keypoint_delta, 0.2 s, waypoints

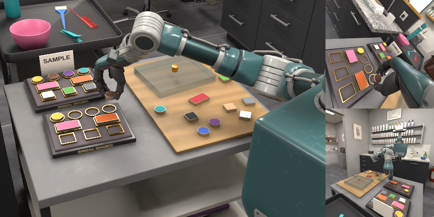R -111 650 992, 1 100 -2, -82 2 58, 23, tips 15 28 124, 24 66 125, 6 66 125, -10 42 57, -22 42 51. Camera 734, 2 57 82, 100 -4 0

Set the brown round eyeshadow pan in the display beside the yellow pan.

R445502487486500508511499494t501512497i499493498m500494498r499501499l500500500
